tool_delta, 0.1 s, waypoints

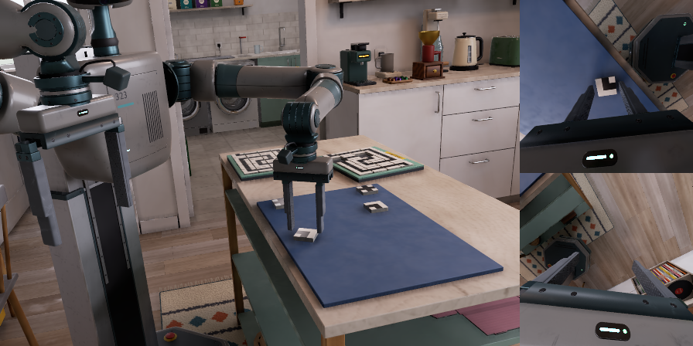R -263 251 623, 0 100 0, -45 0 -89, 128. L 74 469 1011, 0 100 1, -93 0 37, 60. Base. Camera 509, -2 31 95, 100 7 0

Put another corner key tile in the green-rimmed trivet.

R500500500500500500500 L499500507500499500500 B500500500
